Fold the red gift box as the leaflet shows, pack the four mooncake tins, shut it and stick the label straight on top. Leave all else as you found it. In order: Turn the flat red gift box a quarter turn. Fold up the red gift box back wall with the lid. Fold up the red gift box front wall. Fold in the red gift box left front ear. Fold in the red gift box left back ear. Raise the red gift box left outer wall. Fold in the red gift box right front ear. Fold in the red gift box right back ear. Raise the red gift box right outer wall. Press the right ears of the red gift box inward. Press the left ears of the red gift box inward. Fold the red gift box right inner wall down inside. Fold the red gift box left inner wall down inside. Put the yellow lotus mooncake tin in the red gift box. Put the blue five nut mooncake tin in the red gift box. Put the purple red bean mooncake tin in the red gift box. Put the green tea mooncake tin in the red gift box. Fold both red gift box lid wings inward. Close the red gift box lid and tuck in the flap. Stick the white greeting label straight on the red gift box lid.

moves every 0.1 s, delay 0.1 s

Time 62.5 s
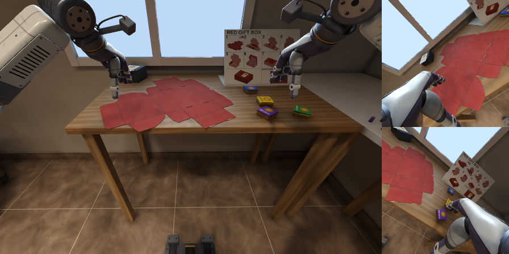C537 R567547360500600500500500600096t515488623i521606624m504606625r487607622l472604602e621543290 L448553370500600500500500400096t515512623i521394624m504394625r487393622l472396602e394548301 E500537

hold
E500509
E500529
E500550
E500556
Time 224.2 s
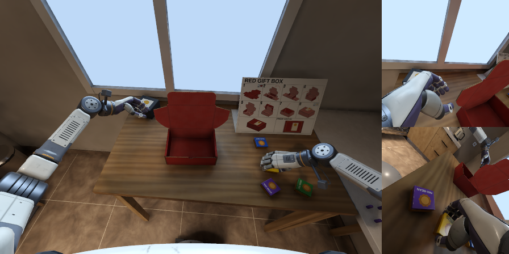C550 R596676331497598517401495514052t516513624i521580626m504580625r488580622l473577609e634592252 L448635382576564494493500400028t515475625i521431625m504432625r488431622l472429609e393607280 E500550

R471464509
R455474513500498500500
R447480516
R445483517500498500500
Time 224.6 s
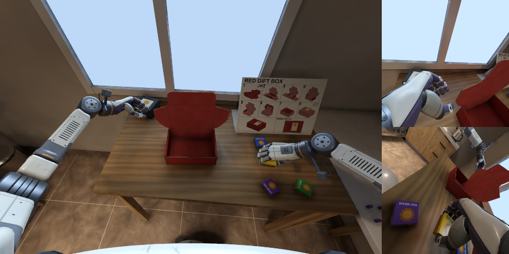C550 R586663335497598518401495514052t516513624i521580626m504580625r488580622l473577609e635588254 L448635382576564494493500400028t515475625i521431625m504432625r488431622l472429609e393607281 E500550

R444484517500498500500e486513527
R444483517500498500500
R445483516500498500500
R445485516500498501500
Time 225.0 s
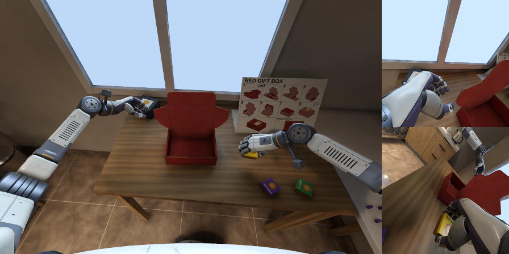C550 R565657341497598517401495511052t516513624i521580626m504580625r488580622l473577609e630594264 L448635382576564494493500400028t515475625i521431625m504432625r488431622l472429609e393607280 E500550

R444488517500497501500
R443491517
R443495517501498500500
R443497517501498500500
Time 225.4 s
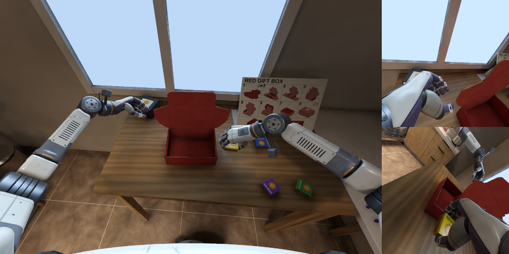C550 R541651348496598517400495508052t516513624i521580626m504580625r488580622l473577609e617601279 L448635382576564494493500400028t515475625i521431625m504432625r488431622l472429609e393607280 E500550

R443498517
R443498517500498500500
R443499517500497500500
R443499518e455502531
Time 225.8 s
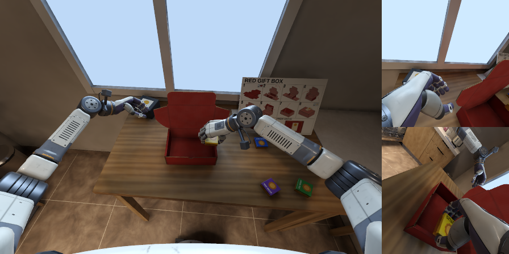C550 R522651354496598517400495506052t516513624i521580626m504580625r488580622l473577609e605605289 L448635382576564494493500400028t515475625i521431625m504432625r488431622l472429609e393607280 E500550

R443499517501498500500
R446503517501498500500
R451512516
R465525514
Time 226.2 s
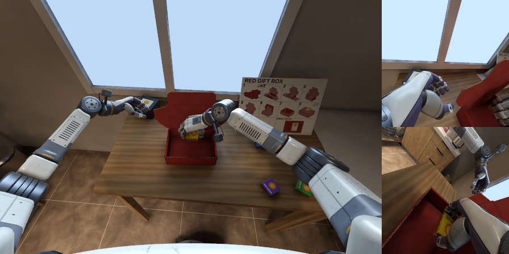C550 R498652361495598517400495502052t516513624i521580626m504580625r488580622l473577609e582606301 L448635382576564494493500400028t515475625i521431625m504432625r488431622l472429609e393607280 E500550

R482538511t499521496m501494499r500498500
R496544508
R501542505
R501534504
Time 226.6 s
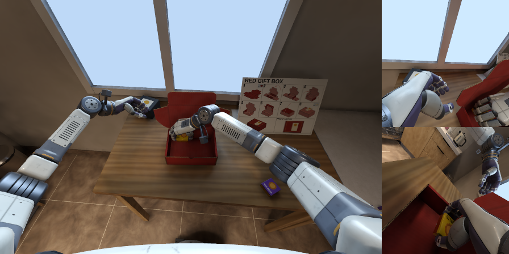C550 R491664365496598517400495502052t515513624i521580626m505580625r487580622l473577609e574609301 L448635382576564494493500400028t515475625i521431625m504432625r488431622l472429609e394607280 E500550

R500528501
R500519501500499500500
R500510500
hold
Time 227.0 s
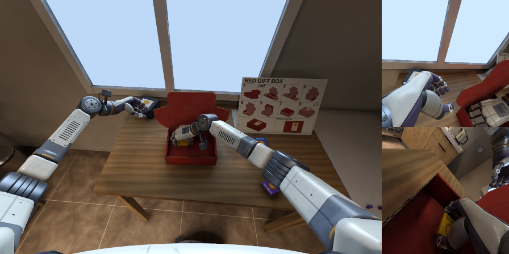C550 R491675366495598517400495501052t515513624i521580626m505580625r487580622l473577609e569612300 L448635382576564494493500400028t515475625i521431625m504432625r488431622l472429609e394607280 E500550

hold
hold
hold
Rt500511499i499494499m500497499r500498500
Rt501500500i500500501m500499500r500499500
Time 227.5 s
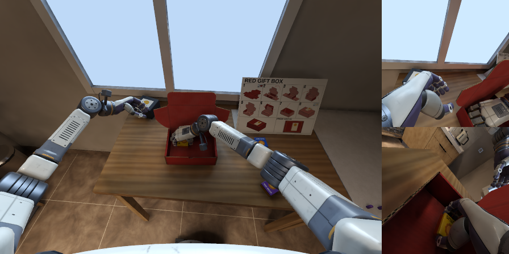C550 R491676366495598517400495501053t515512624i521580626m505581625r487581622l473577609e569612300 L448635382576564494493500400028t515475625i521431625m504432625r488431622l472429609e393607280 E500550

Rt500498500i500502500m500502500r500502500l500502500
Rt500496500i500504500m500504500r500505500l500505500
Rt500492500i500509499m500509500r500509500l500512500
Rl500512499
Rt500496500i500505500m500504500
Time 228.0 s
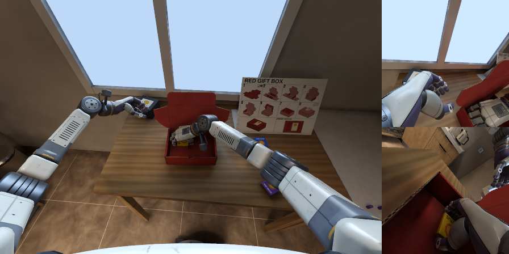C550 R491676366495598517400495501065t515507624i521586625m505587625r487587622l472586610e569612300 L448635382576564494493500400028t515475625i521431625m504432625r488431622l472429609e393607280 E500550

Ri500501500
R500492500m499500500
R500479500
R500464499
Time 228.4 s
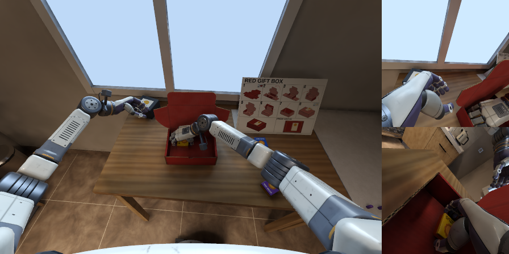C550 R491674366495598517400495501070t515504624i521589625m504589625r487589622l473587610e569612300 L448635382576564494493500400028t515475625i521431625m504432625r488431622l472429609e393607280 E500550

R499453496e519486508
R506450494
R518453492
R535467494
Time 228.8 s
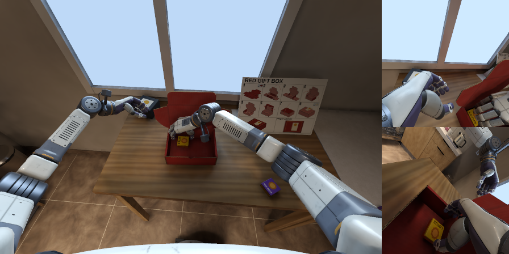C550 R493657364495598518400495501070t515504624i521589625m504589625r487590622l473587610e576608302 L448635382576564494493500400028t515475625i521431625m504432625r488431622l472429609e393607280 E500550

R550486497
R559501500
R562507501
R562507502
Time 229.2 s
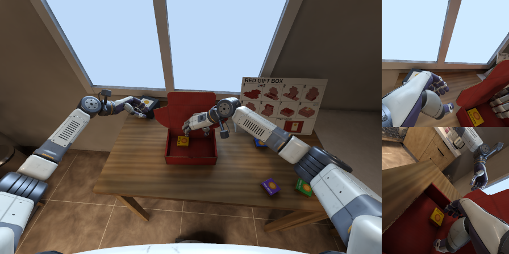C550 R514652363495598517400495501070t515504624i521589625m504589625r487590622l473587610e594605297 L448634382576564494493500400028t515475625i521431625m504432625r488431622l472429609e393607280 E500550

R562507502
R562507502e531492482
R562507501e529491483
R562507502
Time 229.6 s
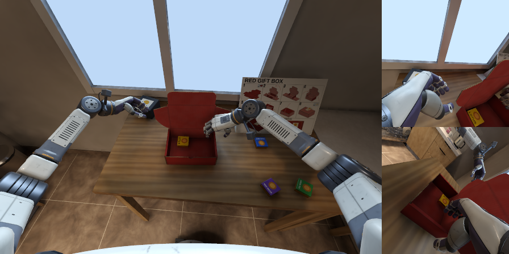C550 R538654364495598517400495501070t515504624i521589625m504589625r487590622l473587610e606603290 L448635382576564494493500400028t515475625i521431625m504432625r488431622l472429609e393607280 E500550

R563507502
R562506502
R561506501500499500500
R562506501
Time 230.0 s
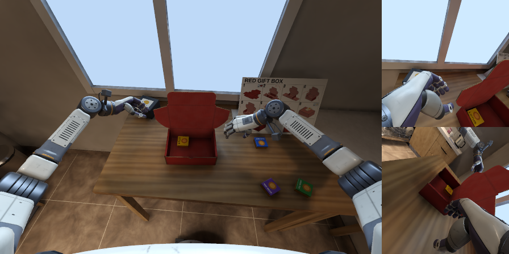C550 R559657365495598517400495500070t515504624i521589625m504589625r487590622l473587610e612601285 L448635382576564494493500400028t515475625i521431625m504432625r488431622l472429609e393607280 E500550

R562507501
R562507501
R561507502e506491500
R550505502e504491503
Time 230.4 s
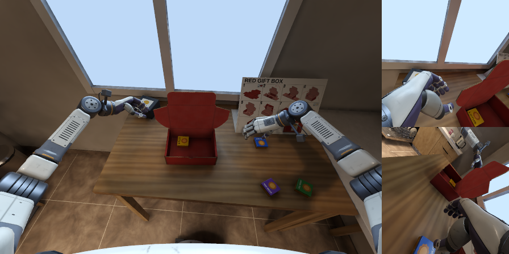C550 R583659365494598517400494500070t515504624i521589625m504589625r487590622l473587610e617599282 L448635382576564494493500400028t515475625i521431625m504432625r488431622l472429609e393607280 E500550

R528503501
hold
hold
hold
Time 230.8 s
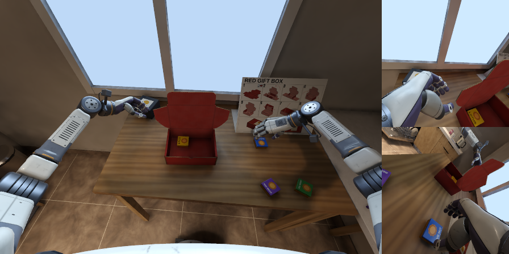C550 R593660366494598517400494500070t515504624i521589625m504589625r487590622l473587610e618597282 L448635382576564494493500400028t515475625i521431625m504432625r488431622l472429609e393607280 E500550

hold
R500515500t500498500i500503500m500503500r500503500l499506498
R500530500
R499535499
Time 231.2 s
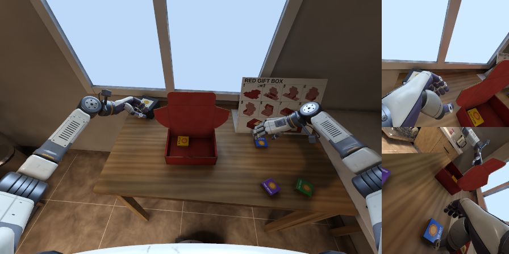C550 R593665366495598517400495500073t515503624i521591625m504591625r487592622l473590609e616599284 L448635382576564494493500400028t515475625i521431625m504432625r488431622l472429609e393607280 E500550

R500529500
R500523500
R500520500
R500513500
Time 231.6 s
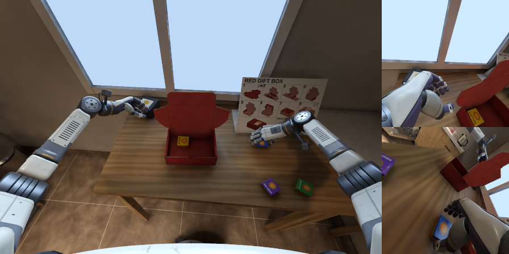C550 R593674365495598517400495500074t515503624i521592625m504592625r487592622l473592608e612602285 L448635382576564494493500400028t515475625i521431625m504432625r488431622l472429609e393607280 E500550

hold
hold
hold
Rt500506500i500495500m500495500r500496500l500494501
Rl500494501
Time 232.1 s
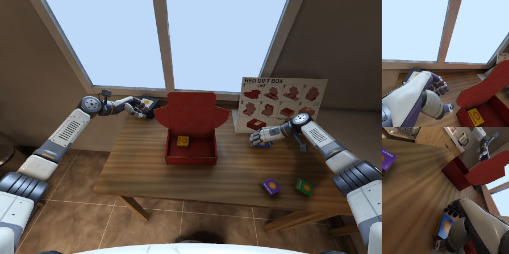C550 R593677365495598517400495500074t515503624i521592625m504592625r487592622l473592608e610603286 L448635382576564494493500400028t515475625i521431625m504432625r488431622l472429609e393607280 E500550

Rt500506500i500495500m500495500r500496500l500495500
Rt500505500i500495500m500495500r500496500l499501499
Rt500505500i500495500m500495500r500496500l499503498
Rt500505500i500495500m500495500r500495500l499503498
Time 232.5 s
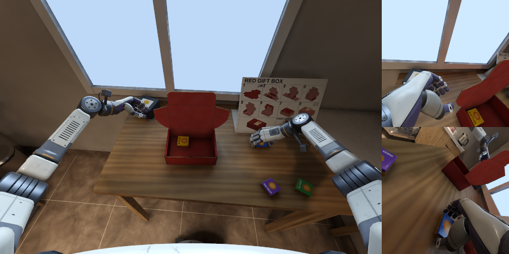C550 R593677365495598517400495500061t515509624i521585625m504585625r487587622l473582611e610603286 L448635382576564494493500400028t515475625i521431625m504432625r488431622l472429609e393607280 E500550

Rt500504500i500495500m500495500r500495500l499503498
Rt500499500i500495500m500495500r500495500l499503498
Rt500503500i500499500m500499500r500494500l499508498
Rt501512499i500496499m500499499
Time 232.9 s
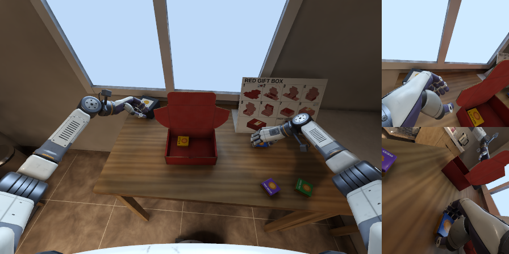C550 R593677365495598517400495500055t515510624i521580625m504580625r487580622l473583611e610603286 L448635382576564494493500400028t515475625i521431625m504432625r488431622l472429609e393607280 E500550

Rt501521497i499493499m500498499
Rt501522497i499491499m500496499r500497499l500502499
Rt501522497i499489499m500494499
Ri500488499
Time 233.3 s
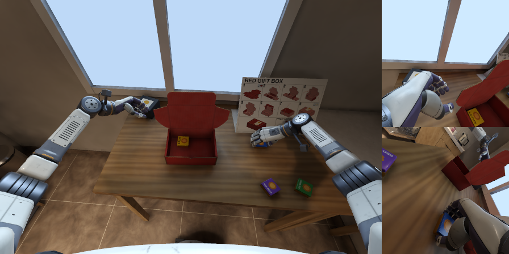C550 R593677365495598517400495500052t516514624i521581625m504581625r487580622l473589609e610603286 L448635382576564494493500400028t515475625i521431625m504432625r488431622l472429609e393607280 E500550

Rt500520497m501493499l500498500
hold
R500497500
R498481500l500498500
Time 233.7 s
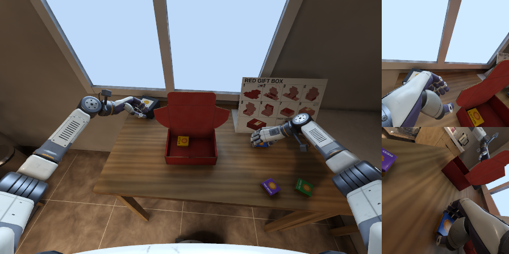C550 R593676365495598517400495500052t516514624i521581625m504581625r487580621l473587609e610603286 L448635382576564494493500400028t515475625i521431625m504432625r488431622l472429609e393607280 E500550

R493464499
R477459496e522488485
R460468491t499521496m500494499l500499500
R447476490
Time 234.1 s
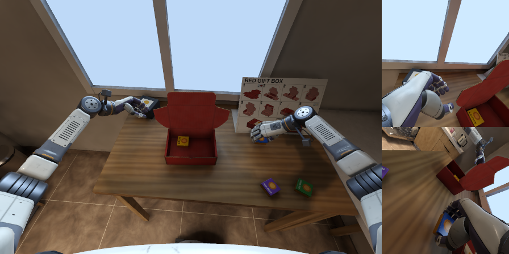C550 R585663364495598517400495500052t516514624i521581625m504581625r487580621l473585609e617599281 L448635382576564494493500400028t515475625i521431625m504432625r488431622l472429609e393607280 E500550

R443480490
R441481491t499521497r501497500l500499500
R441482490
R441482489
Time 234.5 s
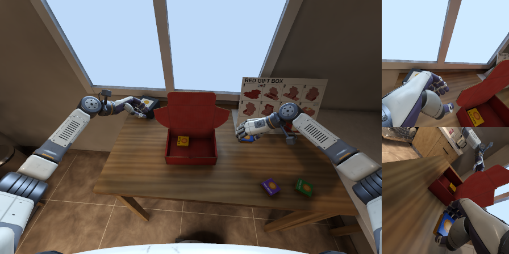C550 R566657361495598517400495500052t515514624i521581625m504581625r487580622l473584609e618600280 L448635382576564494493500400028t515475625i521431625m504432625r488431622l472429609e393607280 E500550

R441484489e491502510
R441489490i500489499l500499500e488503512
R440493490500501500500
R440497490
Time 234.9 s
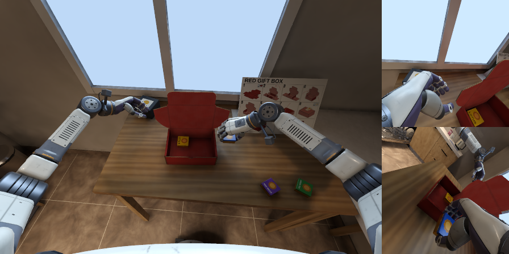C550 R543652357495598517400495500052t514513624i521580625m504581625r488580622l473583609e614601283 L448635382576564494493500400028t515475625i521431625m504432625r488431622l472429609e393607280 E500550

R439498489
R439498489
R439498489
R440498490
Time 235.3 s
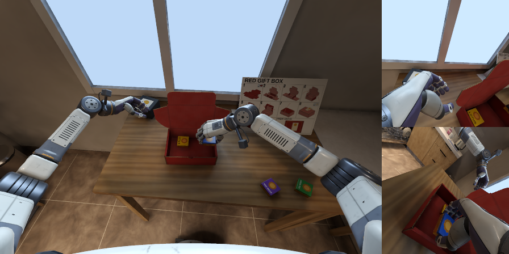C550 R517651352496598517400495501052t514513624i521580625m504581625r488580622l473583609e602606291 L448635382576564494493500400028t515475625i521431625m504432625r488431622l472429609e393607280 E500550

R440500490
R443506491t501521496l500499500
R450515493
R468530498
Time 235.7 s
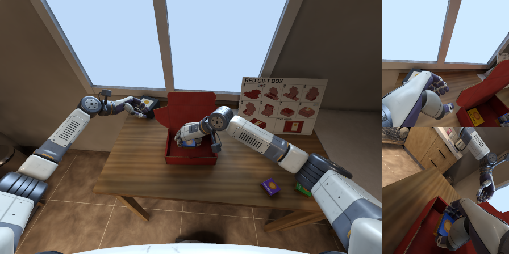C550 R495653348496598517400495501052t515514624i521581625m504581625r488580622l473582609e588610296 L448635382576564494493500400028t515475625i521431625m504432625r488431622l472429609e393607280 E500550

R485541503
R498545506
R501541505
R501534503
